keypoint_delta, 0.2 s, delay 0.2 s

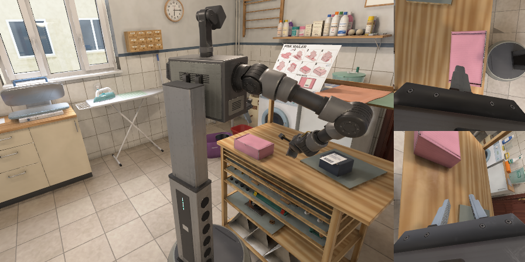R 493 636 1148, 17 58 80, 46 -76 46, 45. L 310 555 1402, 41 90 -17, -85 31 -42, 0. Base. Camera 1609, -2 40 92, 100 6 0

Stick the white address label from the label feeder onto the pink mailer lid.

R564528414516448544488439518 L558475482440514497439524501
